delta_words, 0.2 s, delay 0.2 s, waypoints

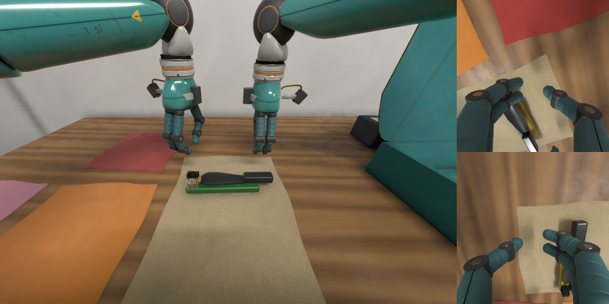R 77 192 335, 0 100 3, 1 3 -100, 29, tips 0 -24 146, 12 23 147, -12 22 147. L -94 185 323, -1 100 1, 42 -1 91, 29, tips 0 24 145, 12 -22 147, -12 -22 147. Base. Head 0 33. Camera 1059, 0 55 84, 100 0 0

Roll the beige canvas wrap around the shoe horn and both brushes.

R right 2 down 13 away 2 tipaway 0 open 1t500500500i500500499m500500499 L right 14 down 19 away 11 ccw 17 open 1t500500500i500500500m500499500 B500500500 E500500
